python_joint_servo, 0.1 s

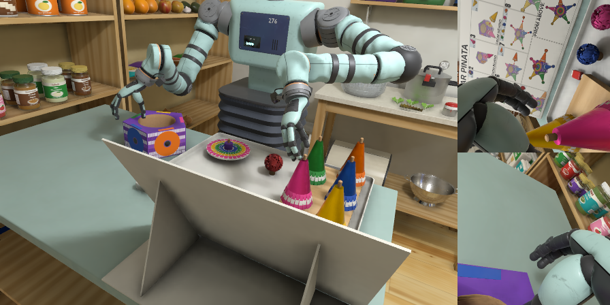R joints 32 11 -11 101 37 -139 108, 512 -232 113, 0 0 -100, 69 -72 0, 66, tips 13 0 105, 18 78 106, 3 78 106. L joints 56 63 -57 110 66 -107 81, 518 320 165, 0 50 -86, -100 1 1, 65, tips 13 0 104, 18 -78 105, 3 -78 105. Torso joints 332. Base. Camera 1159 483 470, -78 -43 -45, -50 86 6
right.servo_j([0.561, 0.186, -0.188, 1.764, 0.639, -2.426, 1.887])
right.gripper.move(0.066)
right.move_thumb(0.013, 0.000, 0.105)
right.move_index(0.018, 0.078, 0.106)
right.move_middle(0.003, 0.078, 0.106)
left.servo_j([0.975, 1.106, -0.990, 1.918, 1.151, -1.868, 1.406])
left.gripper.move(0.065)
left.move_thumb(0.013, 0.000, 0.104)
left.move_index(0.018, -0.078, 0.105)
left.move_middle(0.003, -0.078, 0.105)
torso.move(0.332)
base.move(0.000, 0.000, 0.000)

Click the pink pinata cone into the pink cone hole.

right.servo_j([0.556, 0.190, -0.194, 1.763, 0.636, -2.416, 1.887])
right.gripper.move(0.064)
right.move_thumb(0.013, 0.001, 0.105)
right.move_index(0.018, 0.076, 0.106)
right.move_middle(0.003, 0.076, 0.106)
left.servo_j([0.969, 1.104, -0.992, 1.915, 1.141, -1.860, 1.403])
left.gripper.move(0.063)
left.move_thumb(0.013, -0.003, 0.104)
left.move_index(0.018, -0.075, 0.105)
left.move_middle(0.003, -0.076, 0.105)
